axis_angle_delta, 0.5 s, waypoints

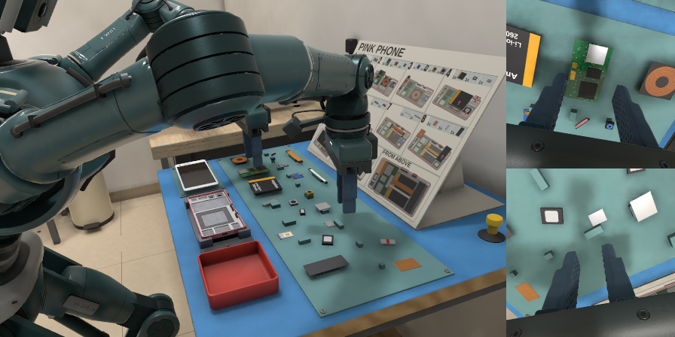R 525 -234 53, 1 -1 -100, 28 96 -1, 25. L 456 60 42, 1 1 -100, 0 100 1, 48. Base. Camera 222 -734 376, 26 88 -40, 95 -31 -9

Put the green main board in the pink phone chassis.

right position: 0.0 0.0 0.1; rotation: -0.20 -0.71 0.67 0.1
left position: -0.3 -0.5 -2.3; rotation: -0.71 0.09 0.70 0.8
base: 0.0 0.0 0.0
